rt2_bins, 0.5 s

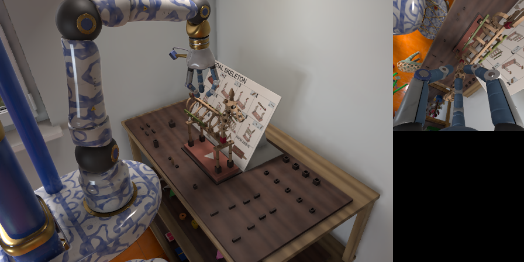R 433 2 362, 0 -1 -100, 100 -2 0, 24, tips 0 -20 146, 17 10 146, -17 10 147. Base. Camera -118 -703 833, 48 66 -57, 78 -62 -6

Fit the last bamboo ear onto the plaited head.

0 93 189 61 128 129 66 212 128 128 128 128 128 128 128 128 128 128 128 128
